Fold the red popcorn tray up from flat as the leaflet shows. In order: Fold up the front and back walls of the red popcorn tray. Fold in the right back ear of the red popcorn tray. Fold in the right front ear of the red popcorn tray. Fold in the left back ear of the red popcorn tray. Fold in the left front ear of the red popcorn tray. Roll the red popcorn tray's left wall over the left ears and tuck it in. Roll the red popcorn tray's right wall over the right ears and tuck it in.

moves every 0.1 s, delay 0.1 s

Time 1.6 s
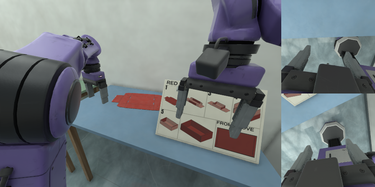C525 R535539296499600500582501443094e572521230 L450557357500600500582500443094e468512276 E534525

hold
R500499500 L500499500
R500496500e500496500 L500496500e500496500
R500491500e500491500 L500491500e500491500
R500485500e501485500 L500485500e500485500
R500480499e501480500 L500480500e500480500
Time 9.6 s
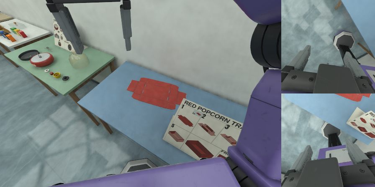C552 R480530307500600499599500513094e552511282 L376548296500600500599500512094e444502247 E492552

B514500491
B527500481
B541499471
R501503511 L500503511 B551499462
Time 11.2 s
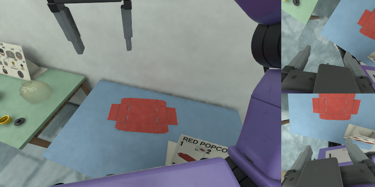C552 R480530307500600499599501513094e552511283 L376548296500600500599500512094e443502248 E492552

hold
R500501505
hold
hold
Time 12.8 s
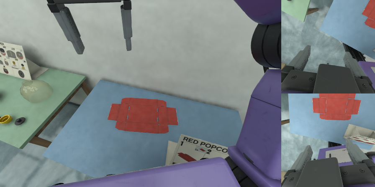C552 R480530307500600499599501513094e552511283 L379561301501598482600499500094e440504253 E492552

L524570518476524497500e478514530
L529574517476527496500e476517532
L534577517477531496500e475521533
L540578516479534495500e474524533
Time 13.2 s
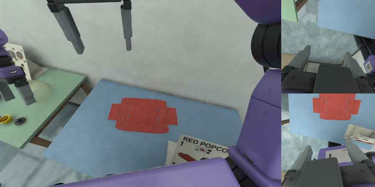C552 R480530307500600499599501513094e552511283 L387585307495589455596492473094e433508263 E492552

L546577515483537493500e473527532
L552574515487538491500e473529531
L558569515491539489500e472532528
L563563516496538487500e472534526
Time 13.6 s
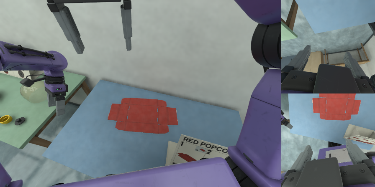C552 R480530307500600499599501513094e552511282 L403611312479579443576476439094e425517274 E492552

L567556518501537485500e472535522
L570547519506534483500e472535519
L572537521510531481500e473534515
L571526523513528480500e474533512
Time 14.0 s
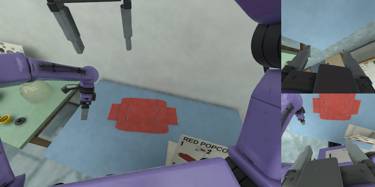C552 R480530307500600499599501513094e552511282 L425629318470583454538466414094e416529283 E492552

L568515524515524480500e475533509
L563506525516520481500e476531506
L556498525517515482500e478529504
L548492525516512483500e480526502
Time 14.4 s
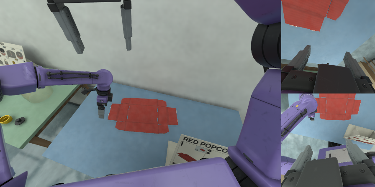C552 R480530307500600499599501513094e552511283 L445634325478594473509474404094e408540287 E492552

L539488523515509485500e482522500
L531487521514507487500e485518499
L524487517512505490500e489514499
L517490513509503493500e492511499
